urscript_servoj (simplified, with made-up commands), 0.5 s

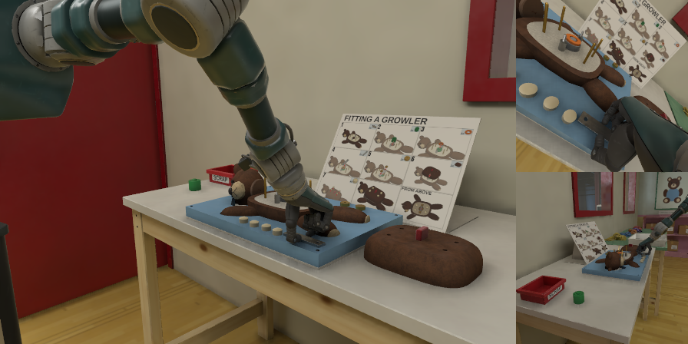R joints 85 107 -130 111 25 -21 69, 315 -488 -3, 0 2 -100, 96 -30 -1, 10, tips 18 29 107, 18 64 108, 6 45 63, -10 43 56, -22 42 51. Torso joints 752. Base. Camera -402 -799 308, 84 50 -20, 50 -86 -2
servoj([1.4758, 1.8589, -2.2620, 1.9355, 0.4297, -0.3695, 1.2065])
rq_move(228)
set_thumb([0.018, 0.029, 0.107])
set_index([0.018, 0.064, 0.108])
set_middle([0.006, 0.045, 0.063])
set_ring([-0.010, 0.043, 0.056])
set_little([-0.022, 0.042, 0.051])
set_torso([0.752])
set_base([0.000, 0.000, 0.0000])

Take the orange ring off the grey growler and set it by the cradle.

servoj([1.4022, 1.9251, -2.0957, 2.0120, 0.6232, -0.4347, 1.0310])
rq_move(182)
set_thumb([0.015, 0.017, 0.107])
set_index([0.016, 0.077, 0.107])
set_middle([0.006, 0.043, 0.070])
set_ring([-0.010, 0.041, 0.064])
set_little([-0.022, 0.039, 0.056])
set_torso([0.755])
